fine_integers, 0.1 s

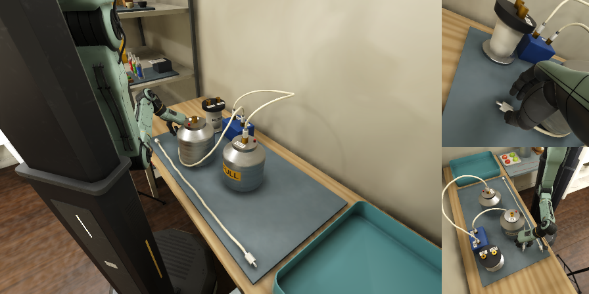R 466 29 66, 7 3 -100, 38 -92 0, 36, tips 20 28 148, 31 84 150, 8 84 150, -13 48 79. Base. Camera -400 -474 712, 76 24 -61, 29 -96 -2
46551,2857,6578,-30622,-6092,-1219,3629,1974,2844,14827,3053,8370,14995,784,8396,15032,-1345,4820,7928,0,0,0

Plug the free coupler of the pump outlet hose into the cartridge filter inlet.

46465,2811,5671,-30651,-5959,-1220,3651,1962,2853,14827,3054,8357,14993,781,8391,15036,-1349,4892,7861,-2,0,5
